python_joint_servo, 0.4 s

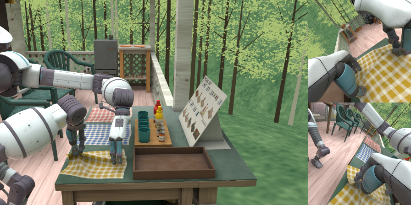R joints 104 47 -64 111 107 -79 -47, 625 -85 62, -1 0 -100, -29 96 0, 0, tips 22 44 153, 34 57 153, 6 56 152. L joints 114 32 -77 92 90 -61 -17, 788 -39 35, 0 0 -100, -28 96 0, 58, tips 21 -19 153, 30 -97 155, 6 -97 155. Torso joints 287. Base. Camera 1215 -1056 633, -24 92 -31, 97 26 1
right.servo_j([1.821, 0.820, -1.114, 1.931, 1.868, -1.377, -0.817])
right.gripper.move(0.000)
right.move_thumb(0.022, 0.044, 0.153)
right.move_index(0.034, 0.057, 0.153)
right.move_middle(0.006, 0.056, 0.152)
left.servo_j([1.984, 0.554, -1.345, 1.606, 1.569, -1.067, -0.298])
left.gripper.move(0.058)
left.move_thumb(0.021, -0.019, 0.153)
left.move_index(0.030, -0.097, 0.155)
left.move_middle(0.006, -0.097, 0.155)
torso.move(0.287)
base.move(0.000, 0.000, 0.000)

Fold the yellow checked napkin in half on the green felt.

right.move_thumb(0.024, 0.065, 0.145)
right.move_index(0.029, 0.045, 0.148)
right.move_middle(0.006, 0.053, 0.151)
left.servo_j([1.972, 0.554, -1.347, 1.605, 1.560, -1.059, -0.302])
left.move_middle(0.006, -0.098, 0.155)
